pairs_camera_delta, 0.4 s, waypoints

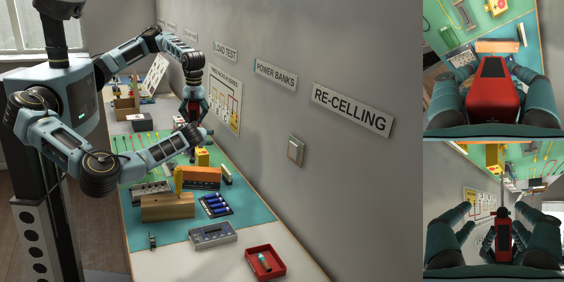R -52 -16 1221, 7 -1 100, -100 -6 7, 67, tips 19 -42 131, 19 41 131, -19 41 131, -19 -41 131. L -67 -90 1260, -1 90 43, 100 4 -7, 35, tips 19 24 130, 19 -26 131, -19 -25 131, -19 23 130. Base. Camera 762, 3 -91 -42

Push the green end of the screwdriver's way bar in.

R: position x=-5 y=+10 z=-57 rotation rx=-1.7 ry=-0.3 rz=+0.4 grip=+3 thumb thumb_x=+0 thumb_y=-1 thumb_z=+0 index index_x=+0 index_y=+2 index_z=+0 middle middle_x=+0 middle_y=+2 middle_z=+0 ring ring_x=+0 ring_y=-2 ring_z=+0 | L: position x=-59 y=+3 z=+5 rotation rx=+0.7 ry=-0.3 rz=+0.7 grip=-15 thumb thumb_x=+0 thumb_y=-33 thumb_z=-16 index index_x=+0 index_y=+49 index_z=-32 middle middle_x=+0 middle_y=+46 middle_z=-30 ring ring_x=+0 ring_y=-44 ring_z=-28 | base forward=+0 left=+0 turn_left=+0.0
